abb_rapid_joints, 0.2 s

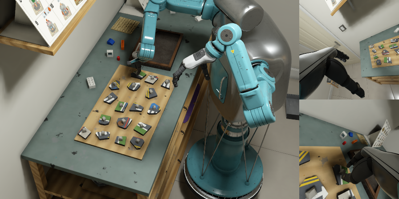R joints 106 30 -118 104 -102 100 -20, 476 -239 56, 0 0 -100, 7 -100 0, 13, tips 15 27 124, 15 66 125, 6 44 74. L joints 136 61 -63 107 98 -115 48, 388 310 475, 0 0 -100, -100 0 0, 96, tips 15 12 123, 21 -106 124, 4 -106 125. Torso joints 270. Base. Camera 781 1353 1509, -16 -68 -72, -98 21 2
T_ROB_R: MoveAbsJ [106.2,29.7,-117.9,103.8,-102.3,99.7,-19.7], vmax, fine, tool0;
T_ROB_R: g_MoveTo 12.9;
T_ROB_R: Set_thumb [14.7,27.3,124.5];
T_ROB_R: Set_index [15.4,66.3,125.4];
T_ROB_R: Set_middle [6.5,44.1,73.9];
T_ROB_L: MoveAbsJ [135.5,60.8,-63.4,106.7,97.9,-115.1,47.6], vmax, fine, tool0;
T_ROB_L: g_MoveTo 96.0;
T_ROB_L: Set_thumb [15.2,12.0,123.1];
T_ROB_L: Set_index [21.2,-105.7,124.2];
T_ROB_L: Set_middle [4.1,-106.2,125.3];
Set_torso [269.9];
Set_base [0.0,0.0,0.0];

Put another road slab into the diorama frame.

T_ROB_R: MoveAbsJ [104.6,29.2,-118.5,102.9,-103.6,98.6,-19.2], vmax, fine, tool0;
T_ROB_R: g_MoveTo 10.6;
T_ROB_R: Set_thumb [15.7,29.3,124.5];
T_ROB_R: Set_index [15.4,64.3,125.4];
T_ROB_R: Set_middle [6.4,44.0,74.0];
